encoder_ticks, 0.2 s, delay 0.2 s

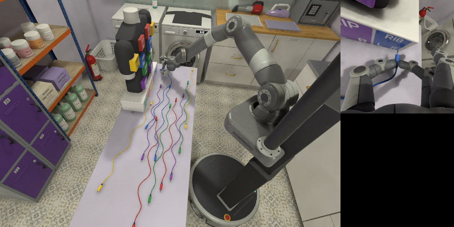R joints 19 66 26 79 -1 -2 18, 876 38 51, 66 23 -72, 68 -60 43, 4, tips 0 -15 158, 30 95 176, 0 12 161, -30 94 177. Torso joints 859. Base. Camera -99 689 887, 51 -39 -76, -58 -82 3
2263,2803,2342,2950,2041,2028,2256,4,0,-15,158,30,95,176,0,12,161,-30,94,177,859,0,0,2048

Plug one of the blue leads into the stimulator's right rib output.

2263,2807,2345,2947,2042,2024,2257,0,0,-6,153,30,92,177,0,-3,152,-30,92,177,859,0,0,2048
